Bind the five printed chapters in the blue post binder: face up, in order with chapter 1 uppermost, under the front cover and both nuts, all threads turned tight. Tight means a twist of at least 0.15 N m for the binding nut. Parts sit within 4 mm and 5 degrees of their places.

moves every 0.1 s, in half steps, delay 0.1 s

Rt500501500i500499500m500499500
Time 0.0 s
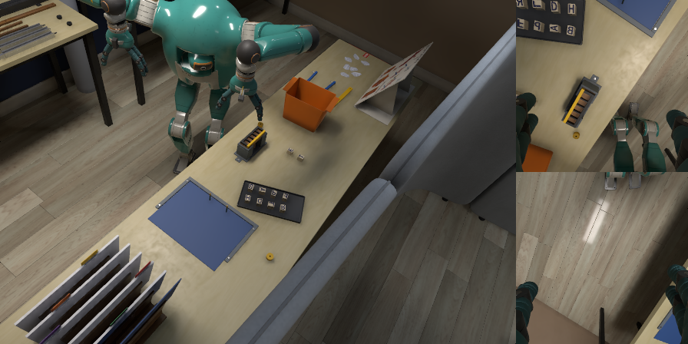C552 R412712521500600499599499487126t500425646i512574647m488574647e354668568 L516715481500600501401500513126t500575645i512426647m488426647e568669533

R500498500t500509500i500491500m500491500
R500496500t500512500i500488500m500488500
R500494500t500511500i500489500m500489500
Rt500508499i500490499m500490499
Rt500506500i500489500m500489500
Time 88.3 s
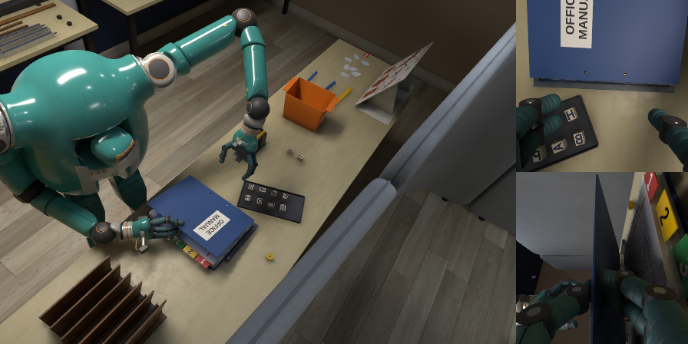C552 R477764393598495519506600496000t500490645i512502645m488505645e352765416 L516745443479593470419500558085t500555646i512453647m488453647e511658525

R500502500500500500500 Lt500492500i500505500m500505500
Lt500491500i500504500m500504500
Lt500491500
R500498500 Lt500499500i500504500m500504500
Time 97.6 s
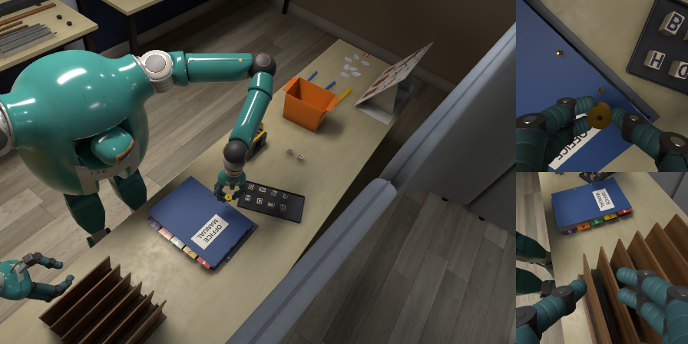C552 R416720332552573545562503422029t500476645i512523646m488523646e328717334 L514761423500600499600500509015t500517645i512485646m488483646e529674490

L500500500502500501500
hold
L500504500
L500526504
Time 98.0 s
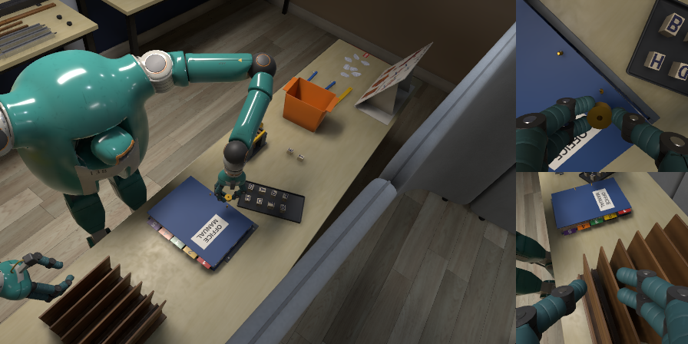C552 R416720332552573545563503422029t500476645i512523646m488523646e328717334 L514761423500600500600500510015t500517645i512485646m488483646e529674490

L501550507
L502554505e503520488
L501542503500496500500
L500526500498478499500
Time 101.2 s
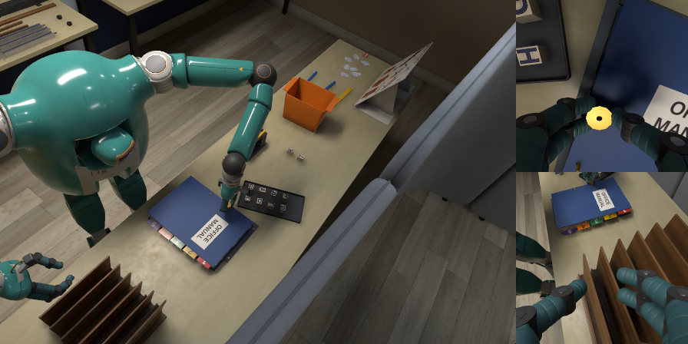C552 R416720332552573545563503422029t500476645i512523646m488523646e328717333 L513775423500600500457500410014t500516645i512486646m488484646e530678485

L497500501501620498500
L497500501500620500500
L499500502500620500500e499490497
L499500502500618500500
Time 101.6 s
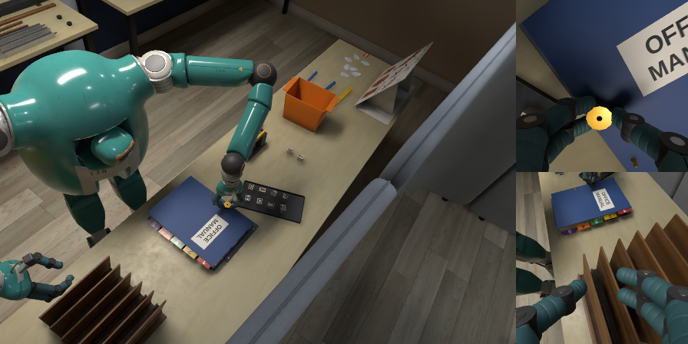C552 R416720332552573545563503422029t500476645i512523646m488523646e328717333 L513775423500600500403500477014t500516645i512486646m488484646e530676484

L499500502500620500500
L501500503500620500500t500483492i500512495m500514494e500490496
L501500503500620500500t500487495i500509497m500511496
L501498503501620498500t500485493i500510496m500513495
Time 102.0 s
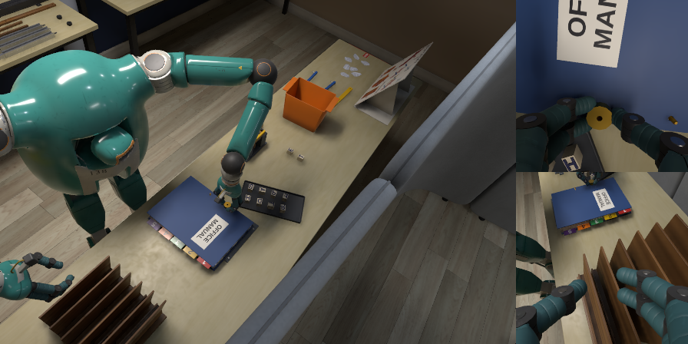C552 R416720332552573545562503422029t500476645i512523646m488523646e328717334 L513775424500600500421500562014t500516645i512486646m488484646e530674483

L501500503501620498500t500487495i500509497m500511497
L502500501500620500500t500496498i500503499m500504499e498492495
L502500501500604500500t500501500i500499500m500499500
L500500500500522500500t500502500i500498500m500498500
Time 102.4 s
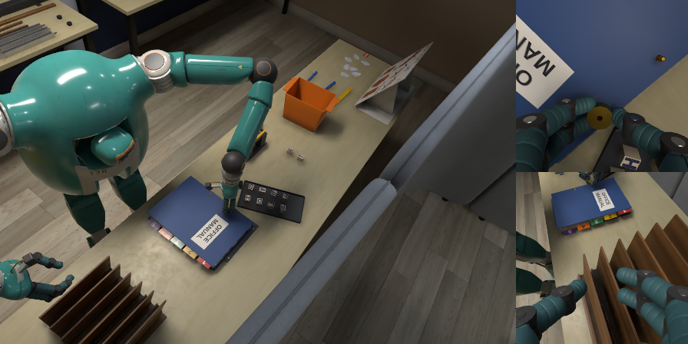C552 R416719332552573545563503422029t500476645i512523646m488523646e328717334 L513775424500600500497500600016t500517645i512485646m488483647e530673483

L500500500500432500500t500503500i500497500m500497500
L500500500500388500500t500504500i500496500m500496500e501504503
L500500500500380500500t500505500i500494500m500496500
L496500498499380502500t500503500i500495500
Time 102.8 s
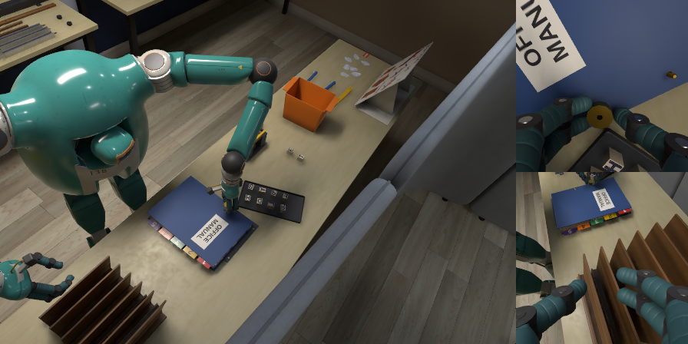C552 R416720332552573545562503422029t500476645i512523646m488523646e328717334 L513775424500600500452500588024t500521645i512481646m488480647e530673483

L496500498499380502500t500502500e500506500
L499502497500380500500
L500500496500380500500
L501500498499380502500
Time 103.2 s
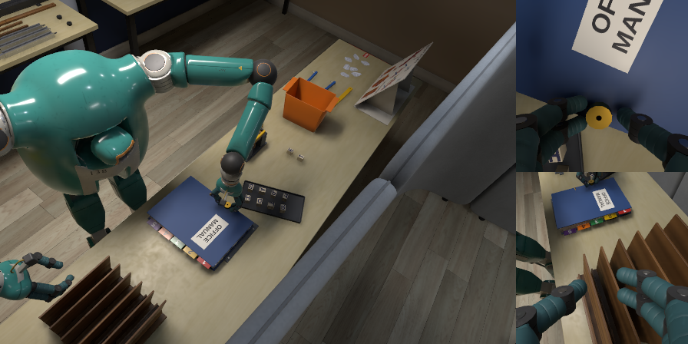C552 R416720332552573545563503422029t500476645i512523646m488523646e328717334 L513775423500600500401500517029t500524645i512477646m488477647e530675483

L501500498499380502500e499504502
L501500498500382500500
L502500496500380500500
L503502499500380500500e501506503
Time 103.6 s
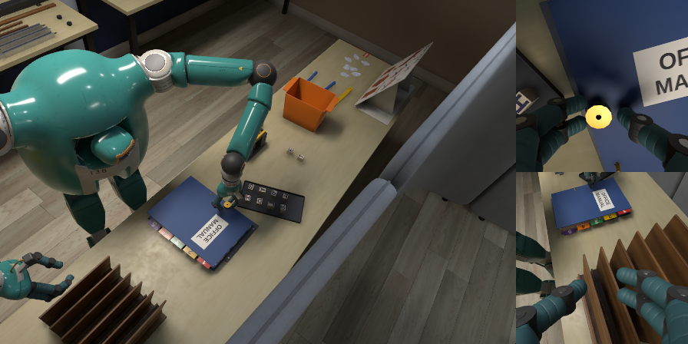C552 R416719332552573545562503422029t500476645i512523646m488523646e328717334 L513775423500600500425500434030t500524645i512477646m488477647e530676484

L504500500500380500500
L503498499500380500500
L502500501500380500500e500504504
L504500502500380500500
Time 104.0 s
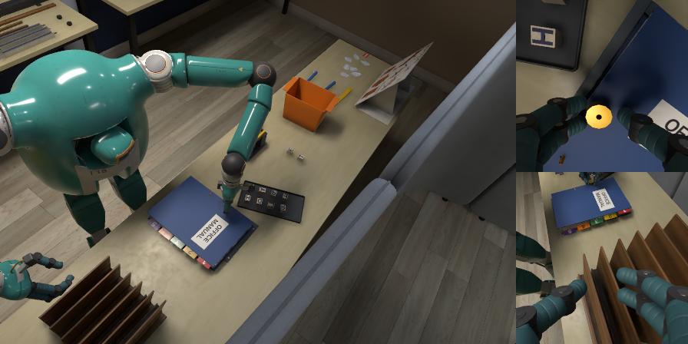C552 R416720332552573545563503422029t500476645i512523646m488523646e328717334 L513775423500600500505500400030t500524645i512477646m488477647e530678485

L504500502500380500500
L502500501499380502500e500504504
L501500503498382499500
L501500503500382500500
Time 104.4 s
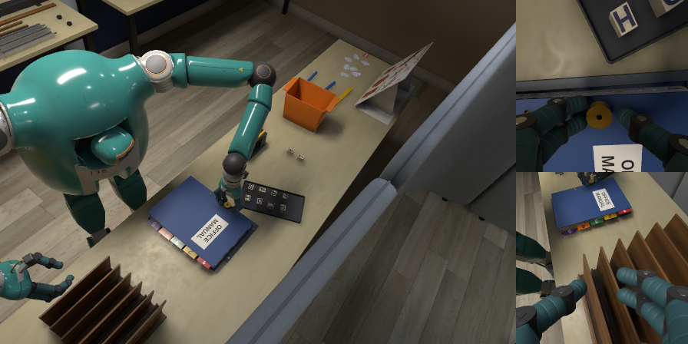C552 R416720332552573545563503422029t500476645i512523646m488523646e328717334 L514775423500600500581500441030t500524645i512477646m488477647e530679486

L501500503500380500500
L501500503500380500500e500504504
L498500504499380502500t500496500i500504500m500504500
L497500501499380502500t500495500m500505500
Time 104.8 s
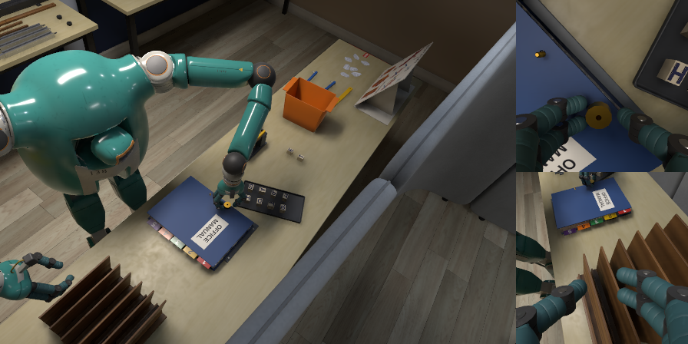C552 R416720332552573545563503422029t500476645i512523646m488523646e328717334 L514775424500600500596500526029t500524645i512477646m488477647e530681487

L497500501500388500500i500504500m500505500e499504502
L499500502500430500500t500495500i500504500m500505500
L500500500500474500500t500496500i500504500m500505500
L500502500500496500500t500498500i500499500m500501500
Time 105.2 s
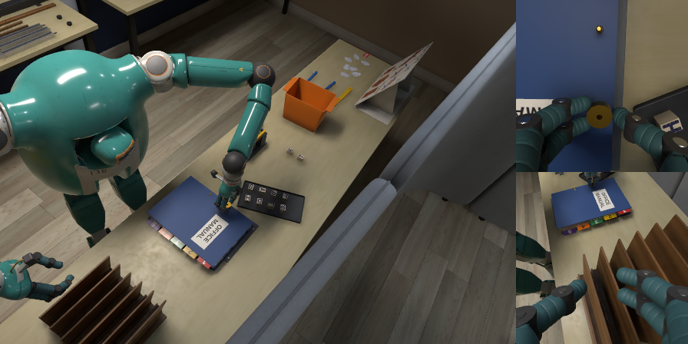C552 R416719332552573545563503422029t500476645i512523646m488523646e328717334 L514775424500600500561500579019t500518645i512481647m488482647e530681488

Lt500493497i500505498m500507497
L500500500500510500500t500485494i500511496m500512495
L500500500500550500500t500480490i500517494m500517493
L500500500500594500500t500481491i500516494
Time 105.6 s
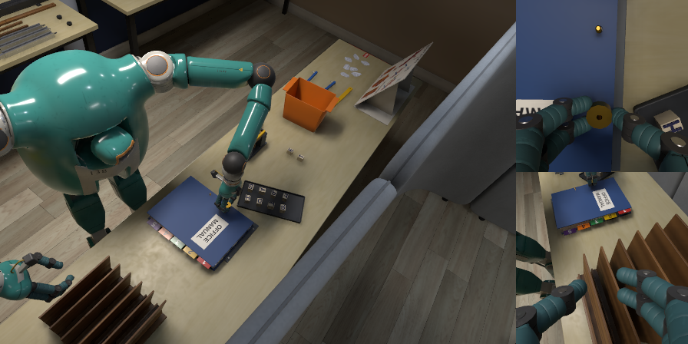C552 R416720332552573545562503422029t500476645i512523646m488523646e328717334 L514775424500600500566500575016t500516645i512483646m488484646e530681488

L501500498500614500500t500481491m500517493e501490494
L501498498501620498500
L499498497501620498500
L499500497500620500500
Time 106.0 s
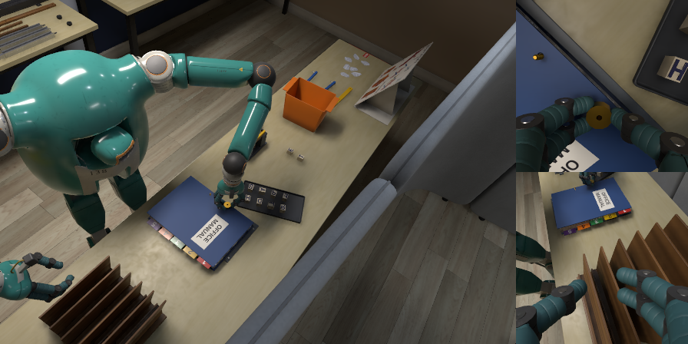C552 R416720332552573545563503422029t500476645i512523646m488523646e328717334 L514775424500600500600500500014t500516645i512484646m488484646e530680487

L499498497500620500500e501490494
L499498497501620498500
L498498499501620498500
L498498499500620500500e500492496
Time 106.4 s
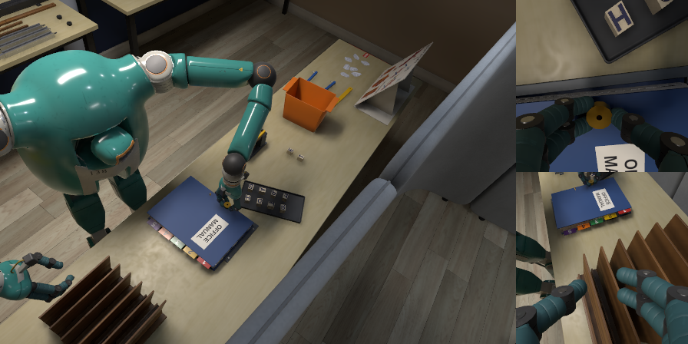C552 R416720332552573545563503422029t500476645i512523646m488523646e328717334 L514775423500600500562500422014t500516645i512484646m488485646e530679486

L498498499500620500500
L498498499500620500500
L497498501500620500500e500490496
L497498501500620500500
